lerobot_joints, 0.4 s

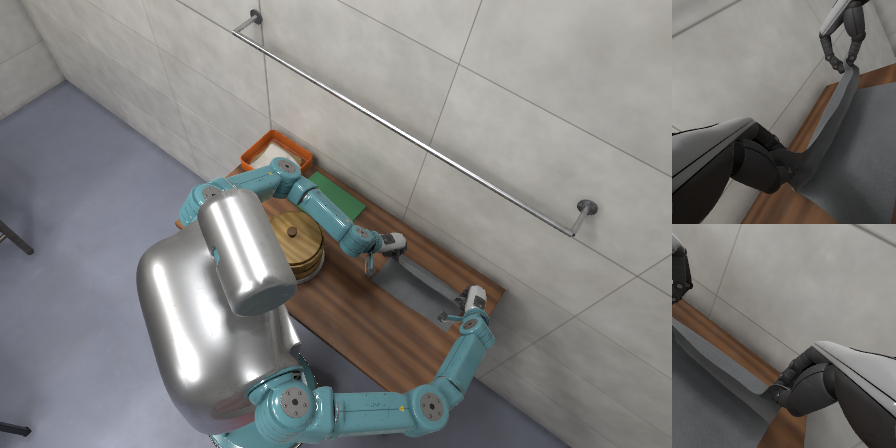R joints 71 26 -84 52 107 -26 -25, 654 -125 87, 9 30 -95, 82 51 24, 0, tips 16 44 122, 20 56 125, 4 52 124. L joints 60 29 -82 100 8 -72 80, 541 91 88, 23 0 -97, -97 2 -23, 0, tips 16 -45 121, 21 -55 124, 4 -53 123. Torso joints 366. Base. Camera 32 -374 1372, 26 43 -87, 90 -43 6
{"right_j1.pos": 70.7, "right_j2.pos": 25.7, "right_j3.pos": -84.0, "right_j4.pos": 51.9, "right_j5.pos": 107.1, "right_j6.pos": -25.5, "right_j7.pos": -24.7, "right_grip.pos": 0, "right_thumb_x.pos": 16.4, "right_thumb_y.pos": 43.9, "right_thumb_z.pos": 122.2, "right_index_x.pos": 20.4, "right_index_y.pos": 55.6, "right_index_z.pos": 124.9, "right_middle_x.pos": 4.3, "right_middle_y.pos": 51.6, "right_middle_z.pos": 123.7, "left_j1.pos": 59.7, "left_j2.pos": 28.8, "left_j3.pos": -82.5, "left_j4.pos": 100.4, "left_j5.pos": 8.4, "left_j6.pos": -71.8, "left_j7.pos": 80.0, "left_grip.pos": 0, "left_thumb_x.pos": 16.1, "left_thumb_y.pos": -45.1, "left_thumb_z.pos": 121.2, "left_index_x.pos": 20.8, "left_index_y.pos": -55.5, "left_index_z.pos": 124.2, "left_middle_x.pos": 4.1, "left_middle_y.pos": -53.5, "left_middle_z.pos": 123.1, "t1.pos": 366.2, "forward.pos": 0.0, "left.pos": 0.0, "turn_left.pos": 0.0}

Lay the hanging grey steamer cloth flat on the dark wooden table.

{"right_j1.pos": 68.5, "right_j2.pos": 25.9, "right_j3.pos": -82.7, "right_j4.pos": 49.8, "right_j5.pos": 109.3, "right_j6.pos": -31.4, "right_j7.pos": -27.3, "right_grip.pos": 0, "right_thumb_x.pos": 17.6, "right_thumb_y.pos": 56.5, "right_thumb_z.pos": 117.0, "right_index_x.pos": 19.8, "right_index_y.pos": 43.3, "right_index_z.pos": 119.9, "right_middle_x.pos": 4.4, "right_middle_y.pos": 49.0, "right_middle_z.pos": 122.4, "left_j1.pos": 58.0, "left_j2.pos": 27.3, "left_j3.pos": -83.0, "left_j4.pos": 99.4, "left_j5.pos": 12.7, "left_j6.pos": -71.7, "left_j7.pos": 77.8, "left_grip.pos": 0, "left_thumb_x.pos": 16.9, "left_thumb_y.pos": -54.3, "left_thumb_z.pos": 117.4, "left_index_x.pos": 20.2, "left_index_y.pos": -46.1, "left_index_z.pos": 120.3, "left_middle_x.pos": 4.3, "left_middle_y.pos": -52.1, "left_middle_z.pos": 122.5, "t1.pos": 366.1, "forward.pos": -0.1, "left.pos": 0.1, "turn_left.pos": 0.0}
